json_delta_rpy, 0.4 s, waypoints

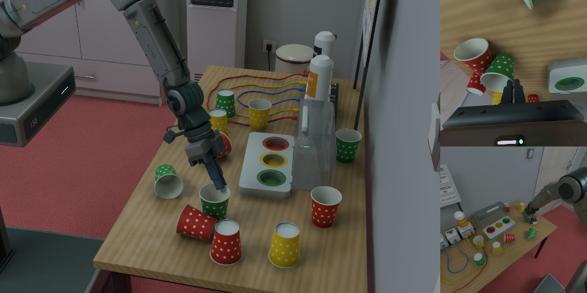R 692 -170 93, 43 -23 -87, 21 97 -15, 3. Base. Camera 857 -1207 856, -13 84 -53, 99 17 2

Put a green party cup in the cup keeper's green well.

{"arm": {"position": {"x": 37.1, "y": 60.8, "z": 54.4}, "rotation": {"roll": -0.2, "pitch": -0.3, "yaw": 8.8}, "grip": 0.00}}
